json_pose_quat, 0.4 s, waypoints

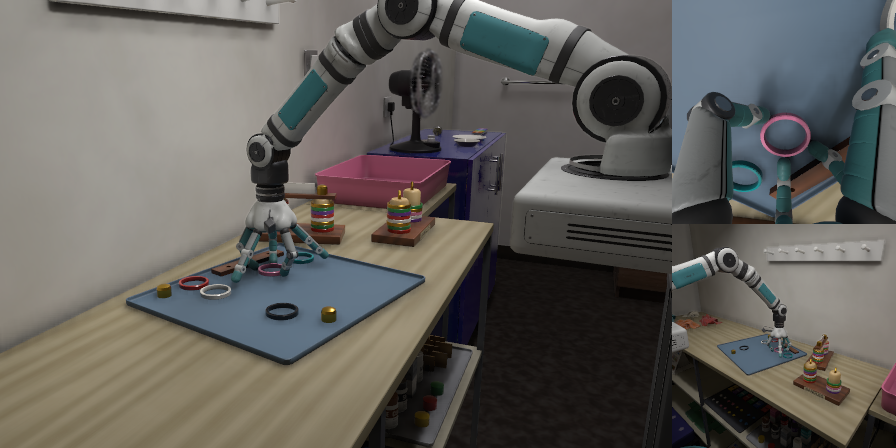R 697 -58 13, -1 1 -100, 92 -39 -1, 62, tips 0 -39 141, 113 -36 129, 23 31 140, -23 31 140, -113 -36 129. Base. Camera 36 965 443, 43 -86 -27, -89 -45 0
{"arm": {"position": [0.697, -0.058, 0.013], "rotation": [0.006, -0.833, -0.554, 0.003], "gripper": 0.062, "thumb": [0.000, -0.039, 0.141], "index": [0.113, -0.036, 0.129], "middle": [0.023, 0.031, 0.140], "ring": [-0.023, 0.031, 0.140], "little": [-0.113, -0.036, 0.129]}, "base": [0.000, 0.000, 0.000]}

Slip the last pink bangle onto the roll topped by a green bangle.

{"arm": {"position": [0.696, -0.057, 0.004], "rotation": [0.006, -0.833, -0.554, 0.004], "gripper": 0.040, "thumb": [0.000, -0.033, 0.137], "index": [0.112, -0.036, 0.130], "middle": [0.020, 0.028, 0.137], "ring": [-0.018, 0.025, 0.134], "little": [-0.113, -0.036, 0.130]}}
